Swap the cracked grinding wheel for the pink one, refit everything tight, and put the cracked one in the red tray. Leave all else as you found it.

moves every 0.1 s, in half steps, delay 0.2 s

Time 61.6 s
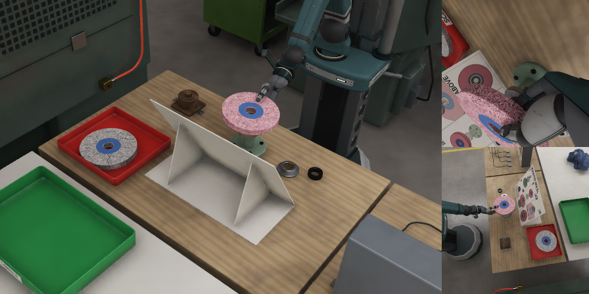C541 R540761602457476413477596485015t515533624i521563626m504563624e605684704

R500516500t502526489i499479492
R500516500
R502516501
R502518501497500500500
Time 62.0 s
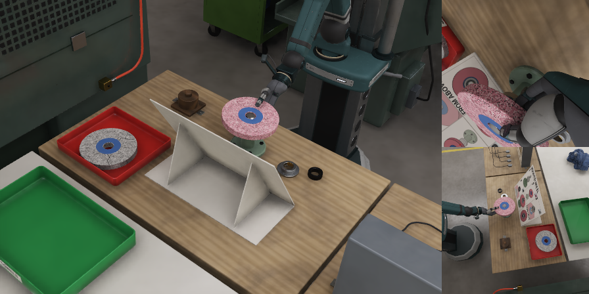C541 R539766602457476413477596485015t515533624i521563626m504563624e603685701

R502520501
R502516501
R502516501499500502500
R500512503507500495500
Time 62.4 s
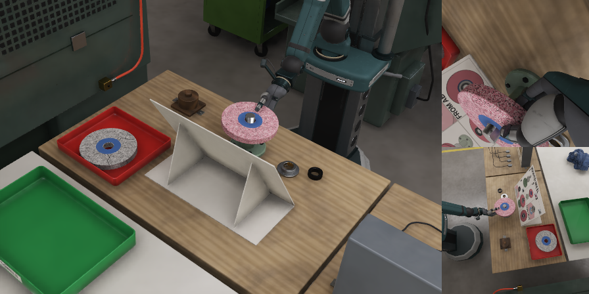C541 R539770602457476413477596485015t515533624i520563626m504562624e602687699

R502508504517500488500t501521492i500484494m501493498
R502500504515500491500t500507498i500494498m500498499
Rt499499500i500501500m500501500
Rt499496500i500503500m500503500
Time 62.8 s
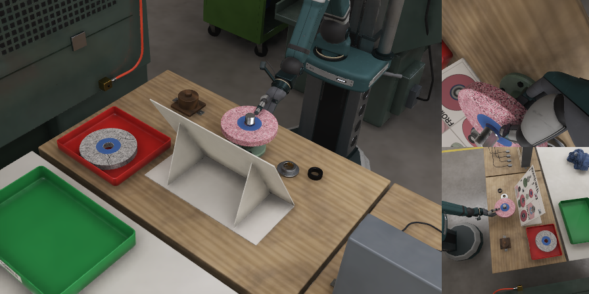C541 R540773602456485412482598492015t516533624i521563626m504562625e602687699

Rt499495500i500504500m500505500
Rt500485500i500513500m500514500
Rt500488500i500510500m500510500
Rt500493500i500505499
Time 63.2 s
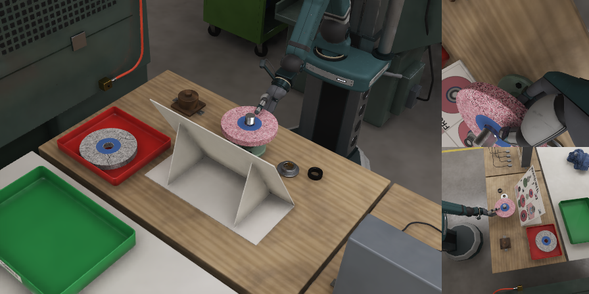C541 R540773603456486411482598493024t515528624i520568626m504566625e602687699

hold
hold
Ri501500500
hold
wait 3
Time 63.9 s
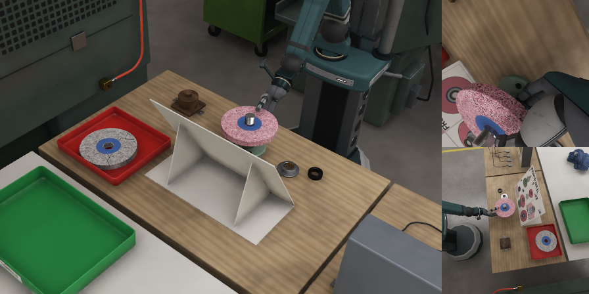C541 R540773603456486411482598493042t515518624i521575625m504575625e602687699

R498502499
hold
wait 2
R509500518
R518500535
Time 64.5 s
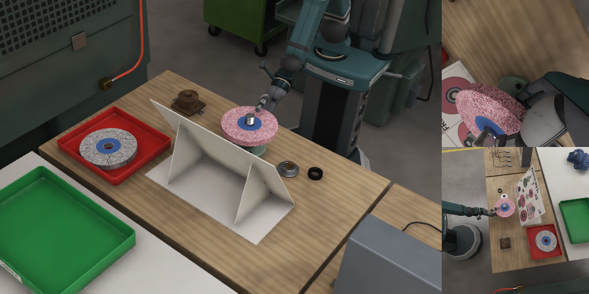C541 R540774603456486411482598493042t515518624i521575625m504575625e602687699

R528498554
R533496558502498504500t500494500i500506500m500507500
R538488539513488516500t500492500i500508500m500508500
R544480510524474527500
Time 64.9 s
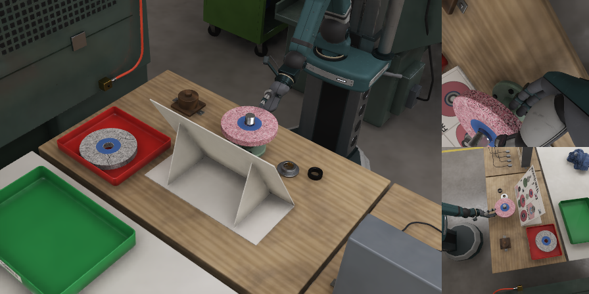C541 R544774611456486411482598494042t515518624i521575625m504575625e604685703

R547472487534464538500
R549468475537458543500
R548466470536456545500
R546468465536456545500
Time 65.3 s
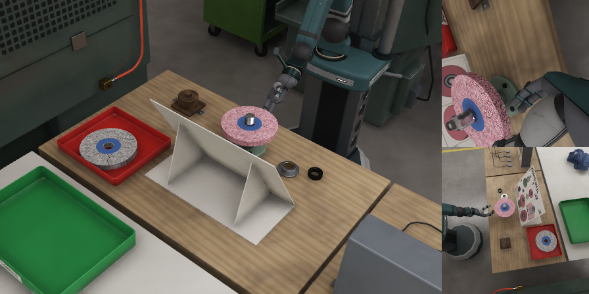C541 R553770612476496403461592506057t515511624i521583625m504583625e610681710

R543470463536454545500
R537470461533454545500
R531472453533454545500
R523476449533452545500
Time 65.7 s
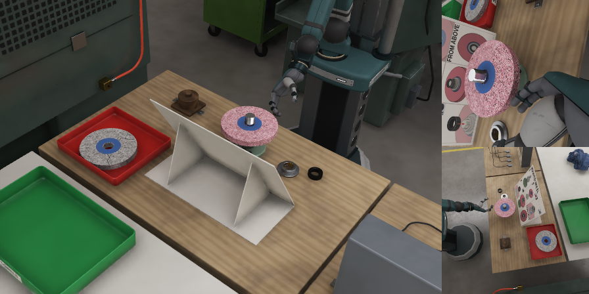C541 R564764605506518402431572509057t515510624i521583625m504583625e613680715

R516480443533452545500
R509482438531452544500
R503486433531452544500
R496488429531450544500
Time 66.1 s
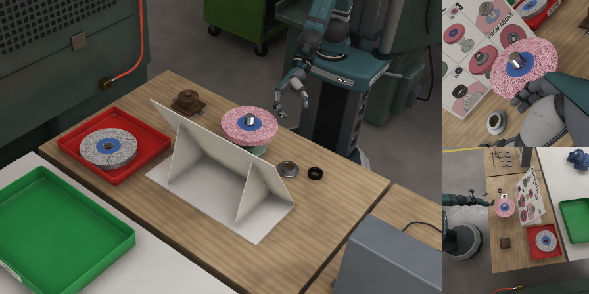C541 R568760595527545415411545496057t515510624i521583625m504583625e613680712

R491490426529450544500
R487494425527450543500
R489500429527448543500
R489508434528448541500
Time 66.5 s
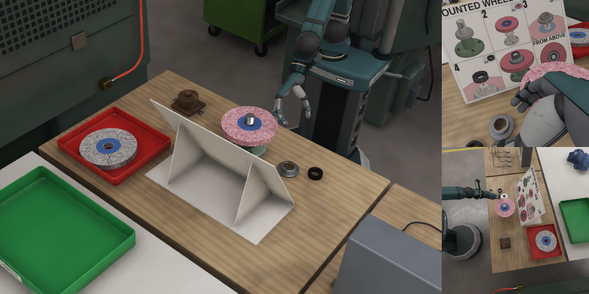C541 R568759581535572439407519470057t515510624i521583625m504583625e609684701

R493520445528446541500
R495530455527446540500
R500542469524444540500
R502550478524444537500
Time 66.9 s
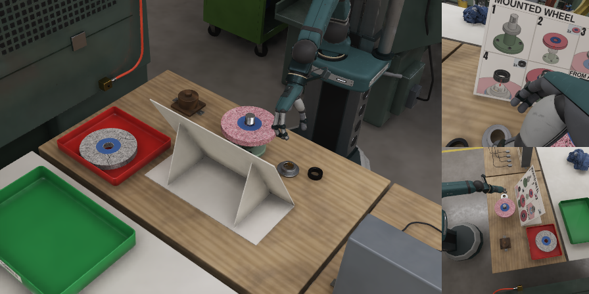C541 R566763569528591469422503438057t515510624i521583625m504583625e604692687

R504556485523448535500
R505556491519452531500
R504544495514462524500
R503530500510474516500
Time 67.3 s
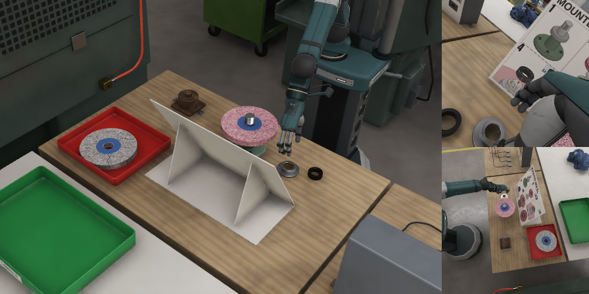C541 R565775566507600495454499411057t515510624i521583625m504583625e601701676

R503514500506488508500
hold
R500500500500500500500
hold
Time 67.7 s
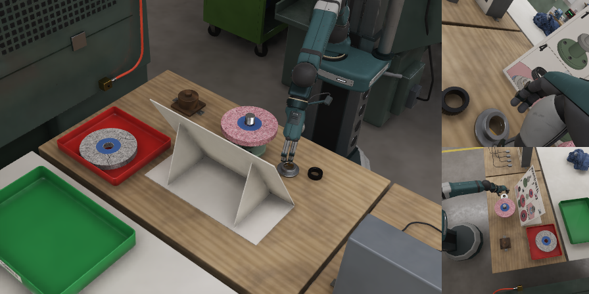C541 R565779566500600500466500406057t515510624i521583625m504583625e601703674

R500502500
R499516494
R500530487
R499540486
R499538492
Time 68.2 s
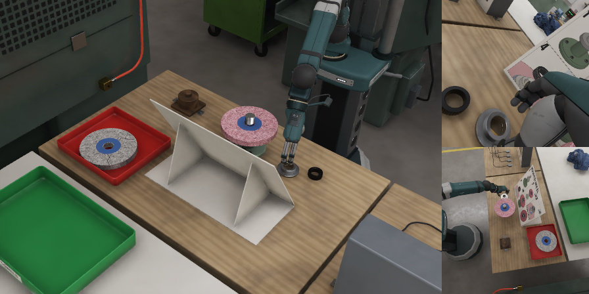C541 R565782565500600500466500406057t515510624i521583625m504583625e600705673

R500534497
R500530500
R500520500
hold
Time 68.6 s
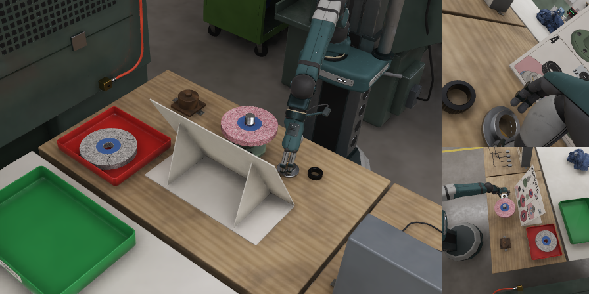C541 R565790563500600500466500406057t515510624i521583625m504583625e600708670

hold
Rt500507500i500493500m500494500
Rt500513500i500487500m500488500
Rt500512500i500488500m500488500
Rt500503500
